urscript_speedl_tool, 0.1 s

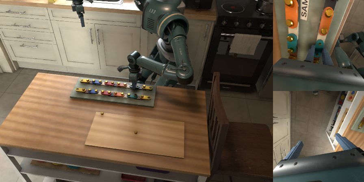R -366 774 1442, 0 100 0, 32 0 -95, 110. L -13 1002 1058, 0 100 0, 16 1 99, 25. Base. Camera 1043, 0 71 71, 100 0 0

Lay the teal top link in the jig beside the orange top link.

speedl(in_tool([0.000, 0.000, 0.000, 0.00, 0.00, 0.00]), a=5) # right
rq_move(0) # right
speedl(in_tool([-0.005, 0.001, -0.002, 0.00, 0.00, 0.00]), a=5) # left
rq_move(163) # left
set_base([0.000, 0.000, 0.00])
